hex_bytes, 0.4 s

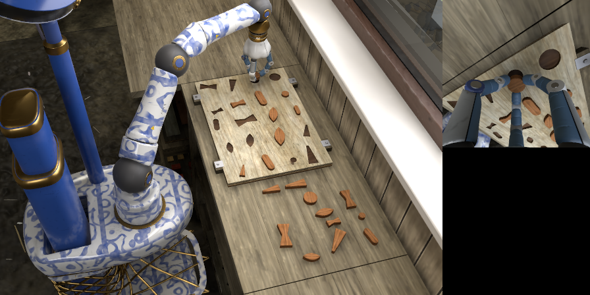R 112 1094 1305, 0 100 0, 69 0 -72, 26, tips 0 -21 146, 18 10 146, -19 11 146. Base. Camera 1943, 0 75 66, 100 0 0

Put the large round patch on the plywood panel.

8187DF845800800800EAB800800800800800800800800800800800800
